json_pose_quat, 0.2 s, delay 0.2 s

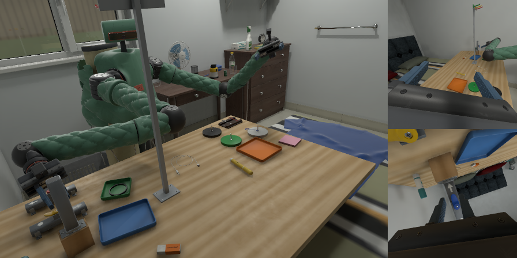R 490 -888 132, 88 -31 -36, 37 92 12, 32. L 891 66 369, 6 -100 -7, -92 -2 -39, 110. Base. Camera 1073 -1185 555, -40 81 -42, 91 41 -8
{"right": {"position": [0.490, -0.888, 0.132], "rotation": [0.564, 0.191, 0.801, -0.057], "gripper": 0.032}, "left": {"position": [0.891, 0.066, 0.369], "rotation": [0.361, 0.421, -0.598, 0.578], "gripper": 0.110}, "base": [0.000, 0.000, 0.000]}

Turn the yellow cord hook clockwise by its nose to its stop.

{"right": {"position": [0.451, -0.879, 0.137], "rotation": [0.468, 0.403, 0.785, 0.056], "gripper": 0.036}, "left": {"position": [0.891, 0.067, 0.369], "rotation": [0.361, 0.421, -0.598, 0.579]}}
